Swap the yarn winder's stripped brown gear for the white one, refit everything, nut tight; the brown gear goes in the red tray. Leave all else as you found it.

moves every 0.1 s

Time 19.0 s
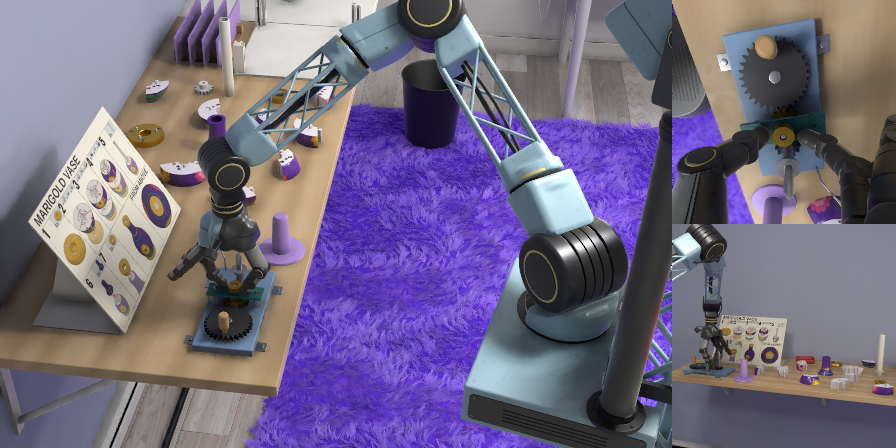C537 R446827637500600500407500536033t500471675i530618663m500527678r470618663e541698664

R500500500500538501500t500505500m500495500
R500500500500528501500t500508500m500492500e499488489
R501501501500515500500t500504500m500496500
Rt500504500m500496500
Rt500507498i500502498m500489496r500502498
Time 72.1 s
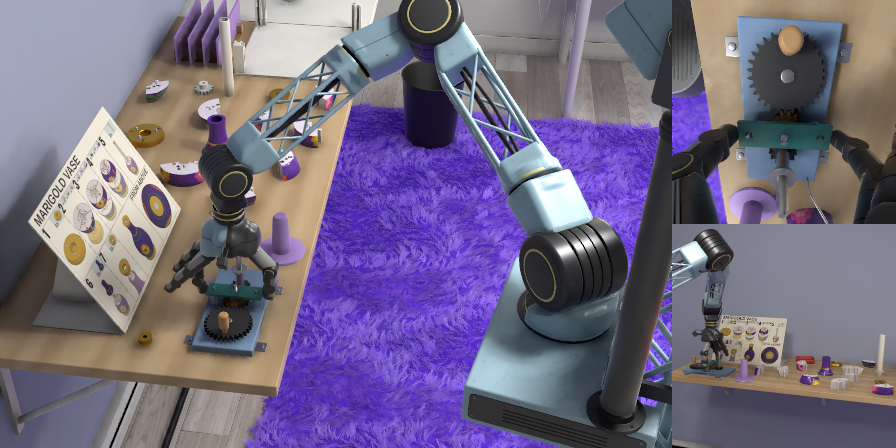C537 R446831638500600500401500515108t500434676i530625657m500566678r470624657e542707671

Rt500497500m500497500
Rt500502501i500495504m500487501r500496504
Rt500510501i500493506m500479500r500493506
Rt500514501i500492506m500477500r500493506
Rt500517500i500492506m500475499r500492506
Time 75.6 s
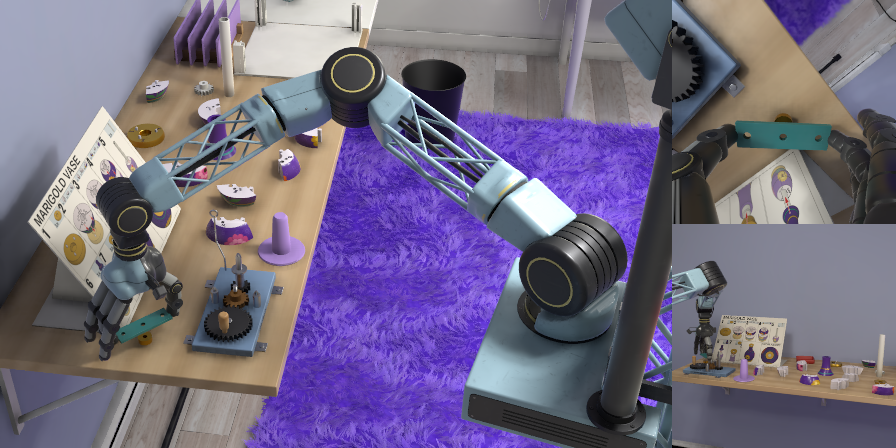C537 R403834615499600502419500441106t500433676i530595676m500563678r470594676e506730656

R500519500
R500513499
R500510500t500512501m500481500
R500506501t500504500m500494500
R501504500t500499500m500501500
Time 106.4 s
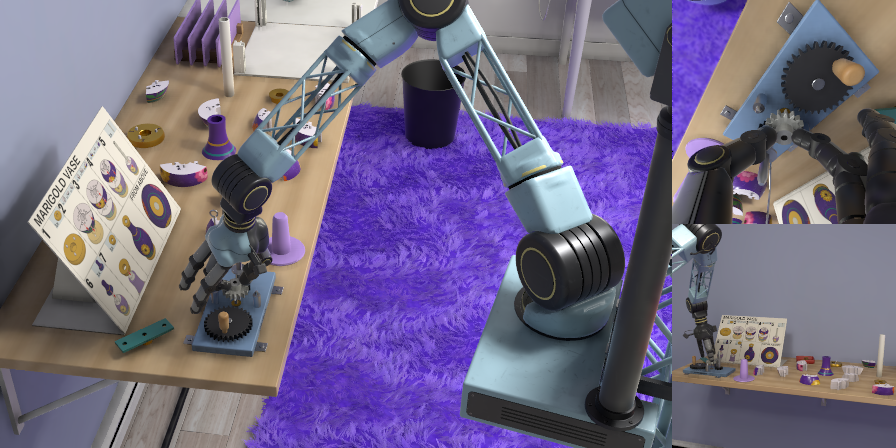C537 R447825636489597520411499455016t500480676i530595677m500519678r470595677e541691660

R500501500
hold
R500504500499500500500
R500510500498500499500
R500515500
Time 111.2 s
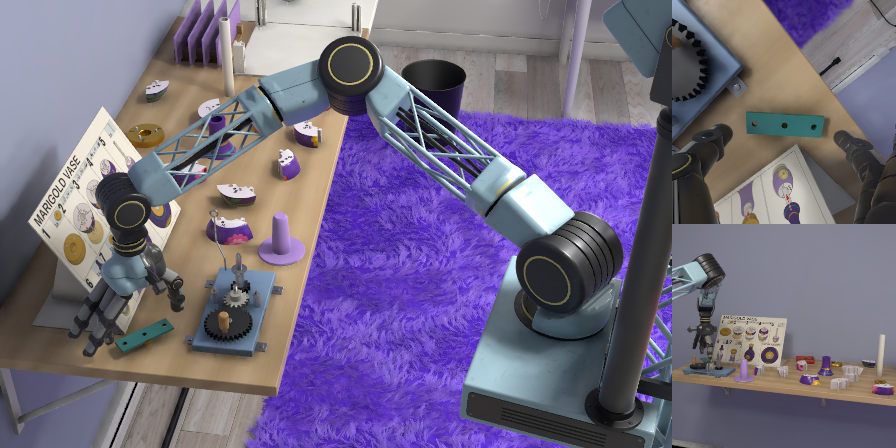C537 R403831614500600500420500440124t500425676i530625657m500573678r470625657e505723654

R499512500
R499517500
R499517499t500502500m500499500
R500515500t500506500m500496500
R500512500t500509500m500493500
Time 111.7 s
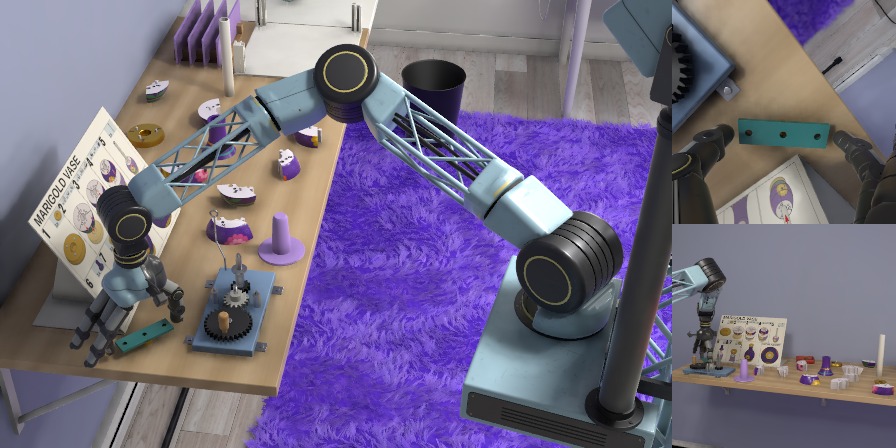C537 R403838615500600500420500440119t500428676i530625657m500570678r470625657e503727654

Rt500511500m500490500
Rm500489500
Rt500497500m500498500
Rt500502501i500495504m500489501r500495504
Rt500510502i500493506m500480501r500493506
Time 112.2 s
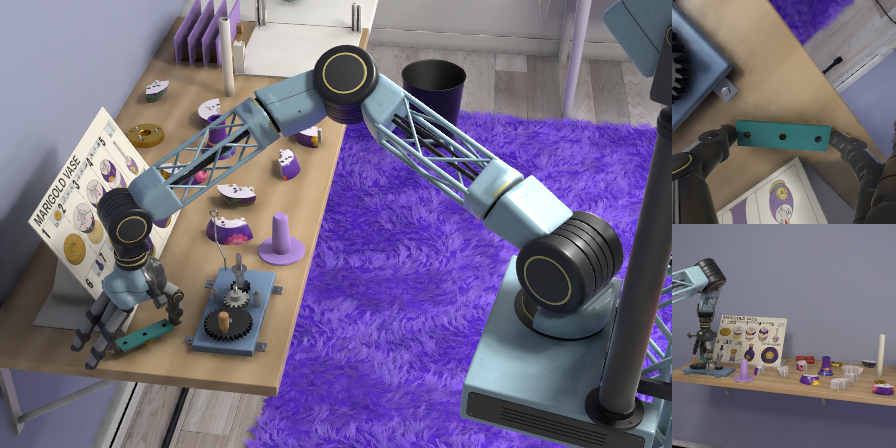C537 R403839614500600500420500440108t500431676i530622659m500563679r470622659e503728654

Rt500514501i500492506m500479500r500492506
Rt500518500i500492506m500477498r500492506
Rt500518500i500492506r500492506
Ri500492505m500476499r500492505
Ri500492505r500492505
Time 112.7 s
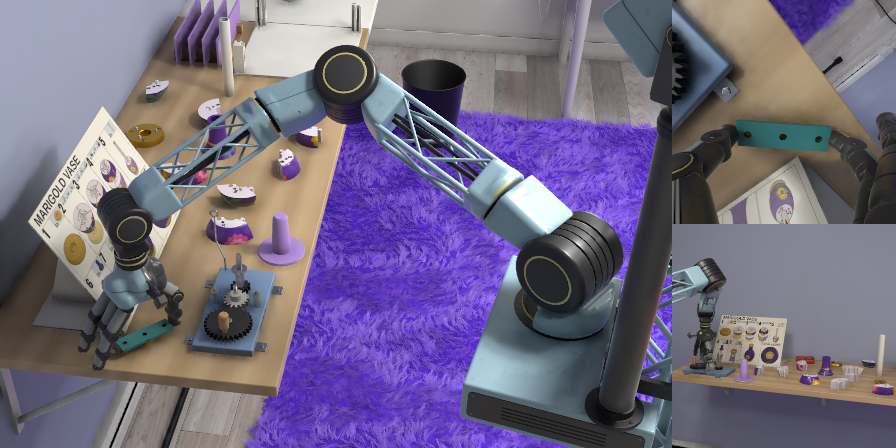C537 R403839614500600500420500440106t500433676i530611667m500563678r470611667e503728654

R500498500i500492505r500492505
R500491500t500516500i500492505r500492505
R503479502500502500500i500492504r500492504e509486502
R509466505500505500500i500492504r500492504e516478505
R518461511500510500500
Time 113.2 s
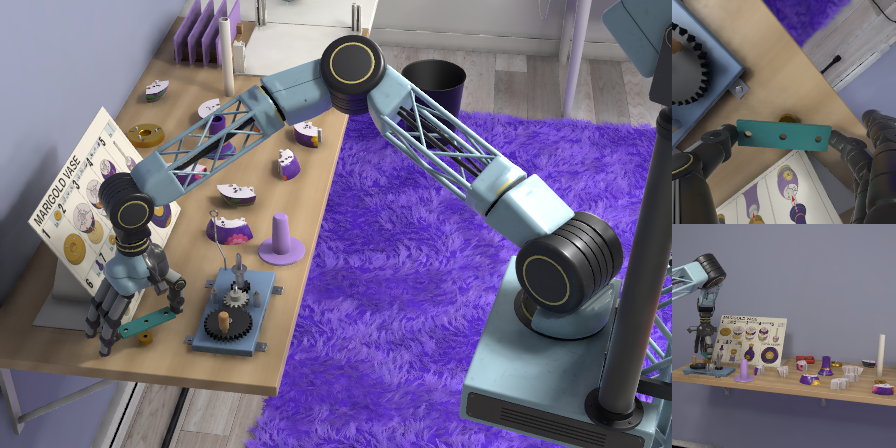C537 R405829616500600500417500444106t500433676i530597675m500563678r470597675e506723655

R527464515500514500500
R534473518501517499500
R536480519501519499500
R536486519500519499500e532472509
R536490520500519499500e532476509
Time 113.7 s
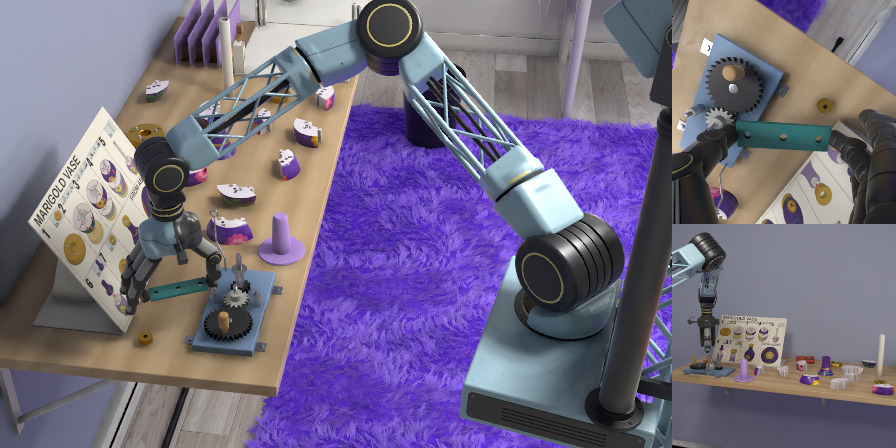C537 R422817625500600501404500472106t500434676i530596676m500563678r470596676e522706659

R536494520500519499500e531477507
R535497519501519499500e529477504
R535502519501518499500
R536507520501518499500
R532512518500517499500
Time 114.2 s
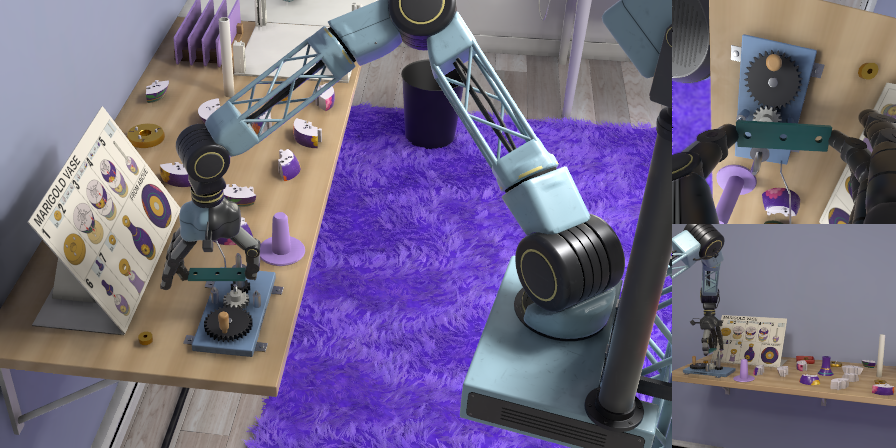C537 R438817634501600502400501501106t500434676i530596676m500563678r470596676e536695661

R525517513500513499500
R516520508500508499500
R507518503e500504504
R502511500
R500506500
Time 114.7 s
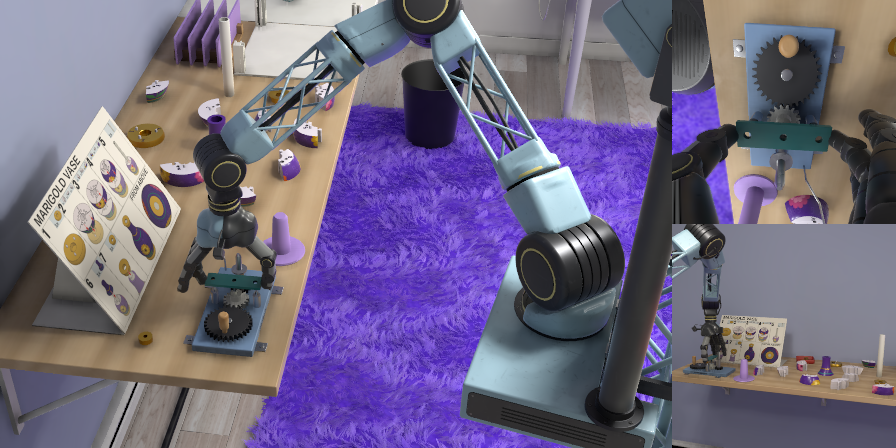C537 R446825637502600502401502514106t500434676i530596676m500563678r470596676e539695663

hold
hold
hold
R500504500500500501500
R501508500
R501511500
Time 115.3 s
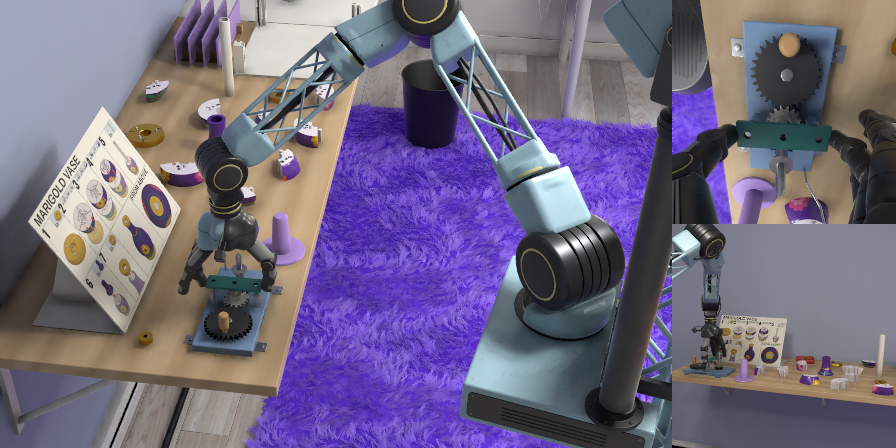C537 R446827638501600502401501514106t500434676i530596676m500563678r470596676e539696663

R500512500
R500510500
R500509500
R500507500
R500506500
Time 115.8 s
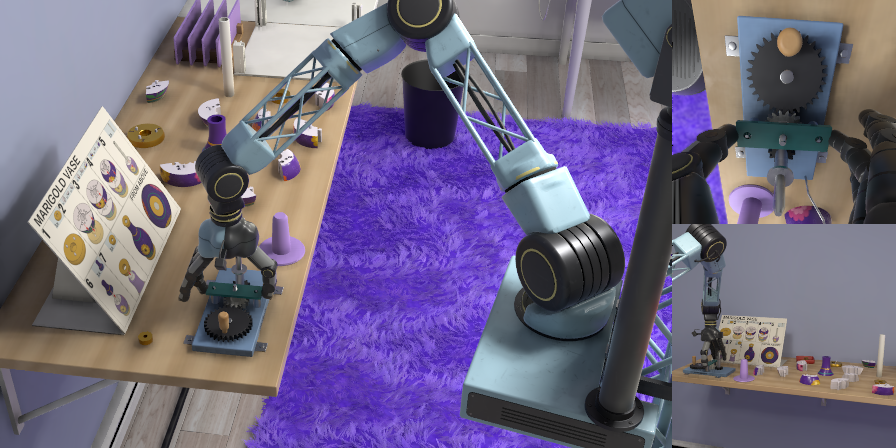C537 R446831637501600502401501514106t500433676i530596676m500563678r470596676e537697663

R500504500
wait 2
Rt500512501i500499500m500481500r500499500
R500501500t500504500m500494500
Rt500499500i500501500m500501500r500501500
Ri500501500r500501500
Rt500499500
Rm500501500
Rt500497500m500503500
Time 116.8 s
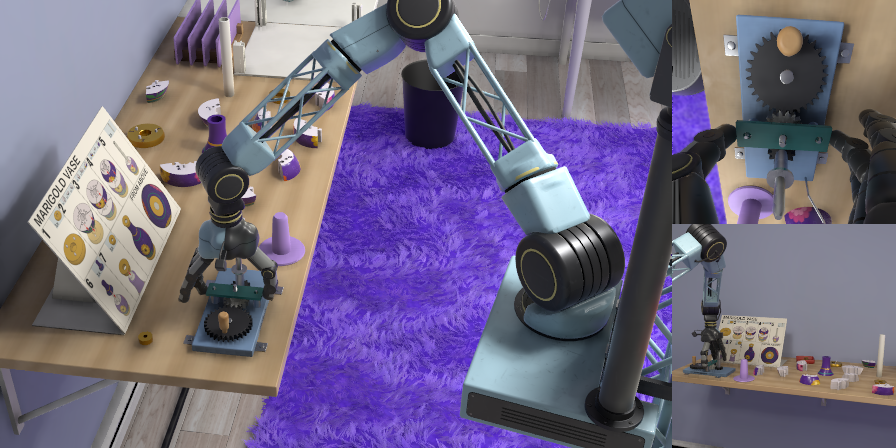C537 R446831637501600502401501514111t500431676i530596676m500565678r470596676e536698663

Rt500496501m500504500
Ri500502499r500502499
R500499500t500496500i500515492m500505500r500515492
R501496500t500496500i500519489m500505500r500519489
R501491500i500518489r500518489e507494499
R500486500i500514490r500514490e509492499
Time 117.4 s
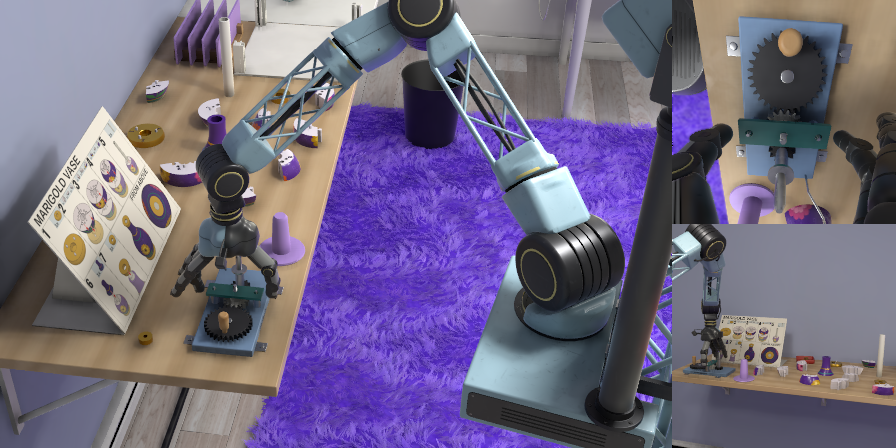C537 R446829637501600502401501514125t500424676i530614666m500573678r470614666e537697663

R500482501i500510492r500510492e509490497
R499480500t500501500r500506495e509488496
R497481498500499500500t500499500i500504497m500497500r500504497e507491496
R492483496500497500500t500502500m500493500e502495496
R485486492500493500500t500506500m500490500e495500497
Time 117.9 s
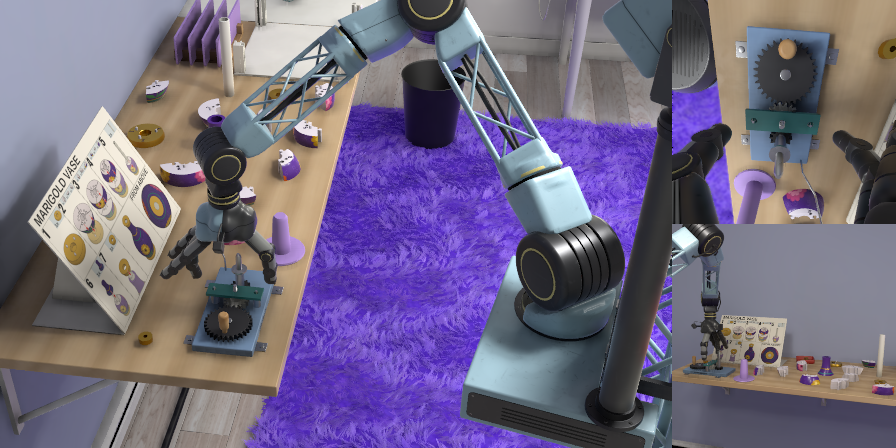C537 R445820637501600502401501512123t500424676i530624658m500570678r470624658e540693662

R478490488500490500500t500509500m500489500
R475495486499488500500t500511500m500489500
R473499485499488500500t500509500m500489500
R473501486500488500500t500507500m500489500
R474503486500488500500t500507500m500489500e479516497
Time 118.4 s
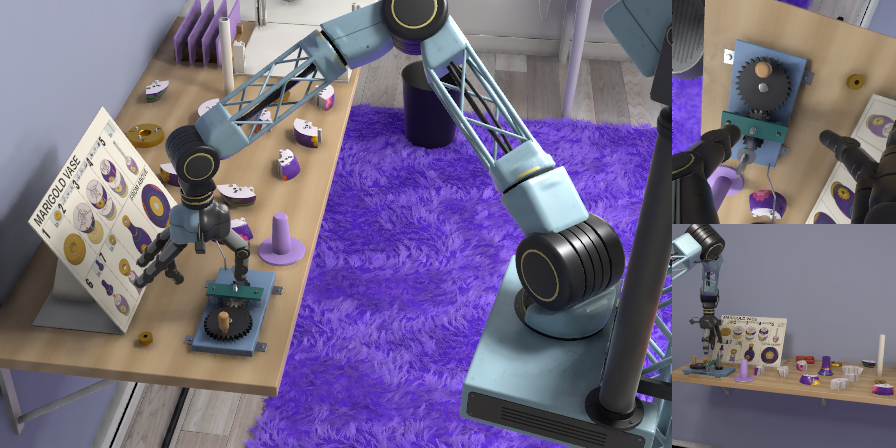C537 R432817630501600501400501493094t500436676i530624658m500553678r470625657e532698660

R474505486500488500500t500508499m500489500
R474506486499488500500t500509499m500489500
R474507485499487501500t500510500m500489500
R474509486500488501500t500510500m500488500
R474510487500488501500t500510500m500490500
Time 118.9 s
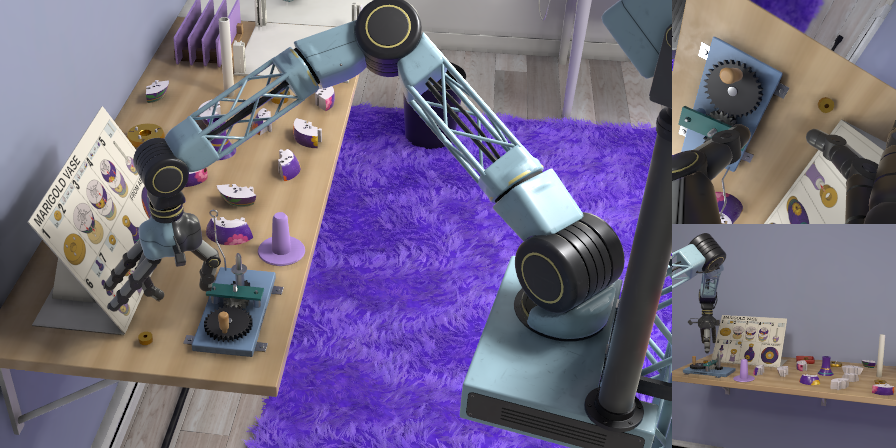C537 R419819623501600501404501471065t500448676i530624658m500536678r470625657e520707658

R473512486500488500500t500511500m500495500e478521494
R474514486500488501500t500511500m500497500
R475517486500488501500t500512500
R478519487500489501500t500512500
R482520490500492500500t500503499i500500499m500493498r500499501
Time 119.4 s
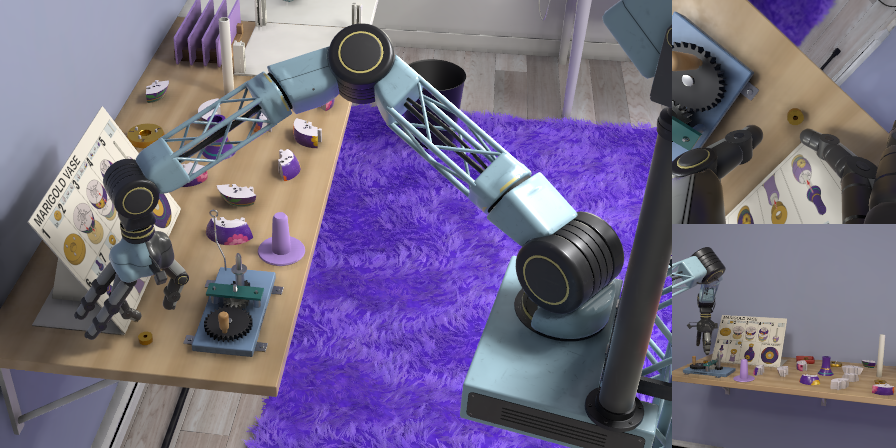C537 R406826616501600500412501452042t500464676i530624658m500530678r470625657e508719654

R489518494500495501500t500501500i500501499m500499500r500501500
R495513497500497501500t500502500
R499508499t500504500i500503497m500497500r500499501
Rt500509498i500499501m500488496r500495504
Rt500502500i500503497m500502500r500500499
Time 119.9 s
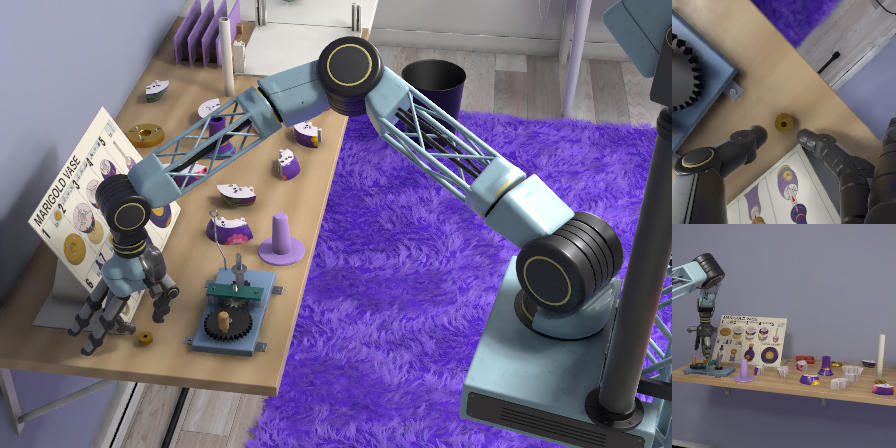C537 R403832615500600500415500448031t500469675i530621660m500523677r470622659e505723653

Rr500504497
Rr500505496
R500502500i500505496r500504496
R500506500e500504503
R500512501i500502498
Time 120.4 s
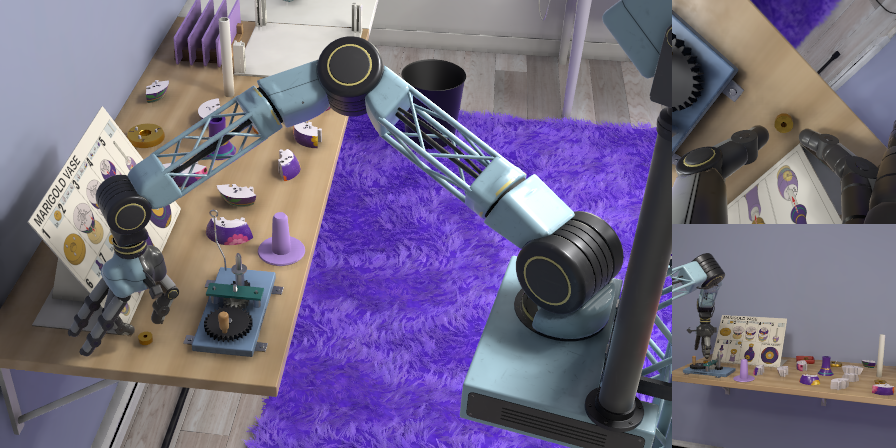C537 R403832615500600500415500448036t500469676i530624657m500529678r470624658e505724653

R500517501499500500500
R500518500t500501500m500499500
R500515500t500505500m500496500
R500511500t500508500m500492500
R500507500t500506500m500494500
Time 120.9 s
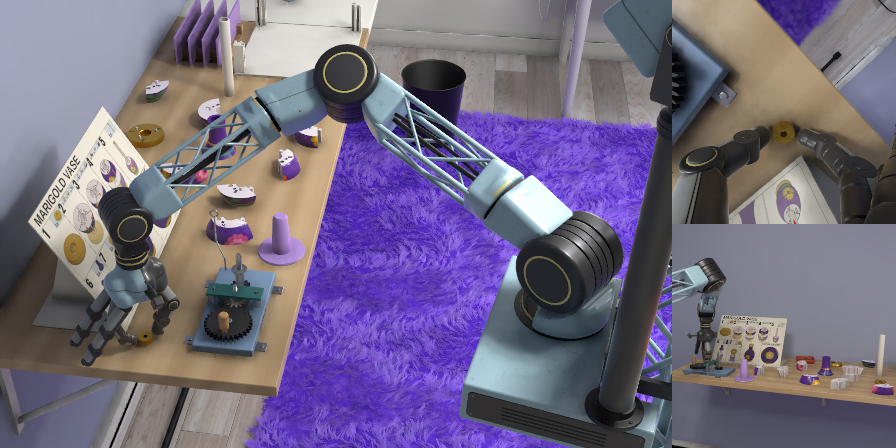C537 R403840615500600500415500448029t500473676i530625657m500525678r470624657e503728654

Rt500503499i500498501m500495499r500499501
Rt500507498i500494505m500489496r500494505
Rt500512496i500493506m500481493r500493506
Rt500512496i500492506m500481493r500492506
Rt500514495i500492506m500481493r500492506
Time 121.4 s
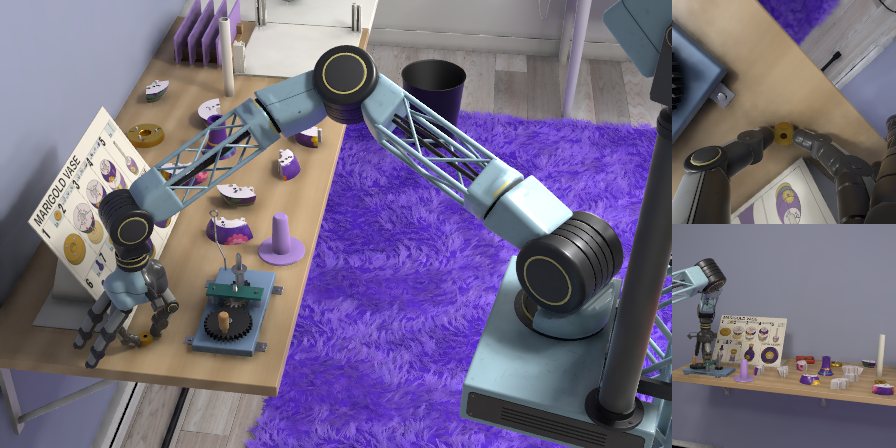C537 R403840615500600500415500448021t500476675i530617663m500520677r470618663e503728654

Ri500492506m500481493r500492506
R500497500i500492505r500492505
R500490500i500492505r500492505
R505483503i500492505r500492505
R513478507i500492505r500492505e516482508
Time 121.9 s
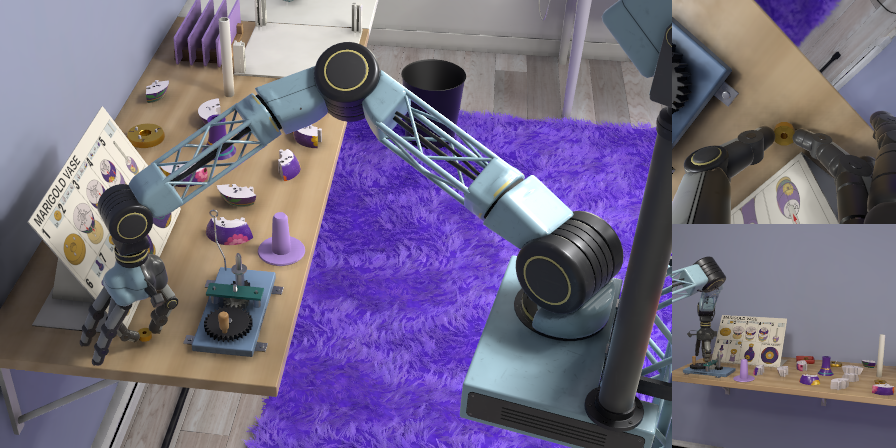C537 R404837615500600500415500448020t500477675i530605671m500521677r470605671e504725654

R524474514i500492504r500492504e526476514
R534472518i500495502r500493503e534471518
R540472522i500497501r500495502e540467519
R544475524i500497501r500497502e543468519
R545478524e545471518
